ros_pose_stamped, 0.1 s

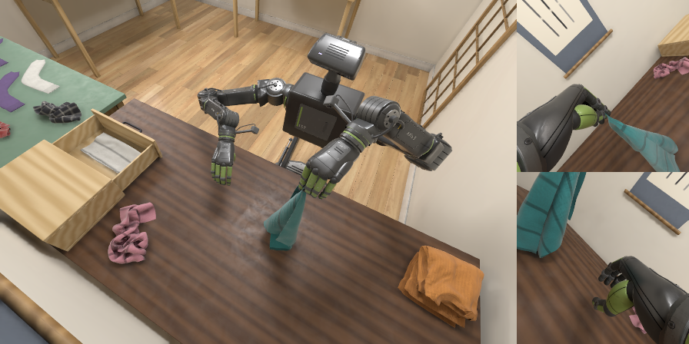R 512 -181 150, 38 18 -91, 82 39 42, 34, tips 15 22 124, 21 71 125, 4 71 125, -13 72 122, -27 74 109. L 564 98 409, 29 -10 -95, -89 34 -31, 0, tips 13 -53 123, 22 -54 127, 3 -45 124, -13 -47 122, -28 -49 109. Base. Camera 881 111 886, -51 -23 -83, -48 87 5
right_pose: {position: {x: 0.5119, y: -0.1808, z: 0.1497}, orientation: {x: 0.524, y: 0.824, z: 0.180, w: 0.115}}
right_gripper: {position: 0.0342}
right_thumb: {thumb_x: 0.0151, thumb_y: 0.0221, thumb_z: 0.1241}
right_index: {index_x: 0.0211, index_y: 0.0712, index_z: 0.1252}
right_middle: {middle_x: 0.0040, middle_y: 0.0714, middle_z: 0.1251}
right_ring: {ring_x: -0.0130, ring_y: 0.0715, ring_z: 0.1222}
right_little: {little_x: -0.0272, little_y: 0.0736, little_z: 0.1087}
left_pose: {position: {x: 0.5640, y: 0.0979, z: 0.4087}, orientation: {x: -0.561, y: 0.813, z: -0.126, w: 0.091}}
left_gripper: {position: 0.0000}
left_thumb: {thumb_x: 0.0133, thumb_y: -0.0527, thumb_z: 0.1225}
left_index: {index_x: 0.0223, index_y: -0.0539, index_z: 0.1267}
left_middle: {middle_x: 0.0030, middle_y: -0.0452, middle_z: 0.1243}
left_ring: {ring_x: -0.0126, ring_y: -0.0469, ring_z: 0.1217}
left_little: {little_x: -0.0277, little_y: -0.0490, little_z: 0.1093}
base: {forward: 0.0000, left: 0.0000, turn_left: 0.000}

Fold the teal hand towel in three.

right_pose: {position: {x: 0.5118, y: -0.1807, z: 0.1498}, orientation: {x: 0.524, y: 0.824, z: 0.180, w: 0.115}}
right_thumb: {thumb_x: 0.0149, thumb_y: 0.0217, thumb_z: 0.1241}
right_index: {index_x: 0.0211, index_y: 0.0709, index_z: 0.1255}
right_middle: {middle_x: 0.0040, middle_y: 0.0710, middle_z: 0.1250}
right_ring: {ring_x: -0.0130, ring_y: 0.0716, ring_z: 0.1221}
left_thumb: {thumb_x: 0.0215, thumb_y: -0.0891, thumb_z: 0.0987}
left_index: {index_x: 0.0185, index_y: -0.0252, index_z: 0.1125}
left_middle: {middle_x: 0.0057, middle_y: -0.0356, middle_z: 0.1184}
left_ring: {ring_x: -0.0126, ring_y: -0.0470, ring_z: 0.1217}
left_little: {little_x: -0.0277, little_y: -0.0497, little_z: 0.1093}
base: {forward: -0.0005, left: -0.0005, turn_left: 0.000}
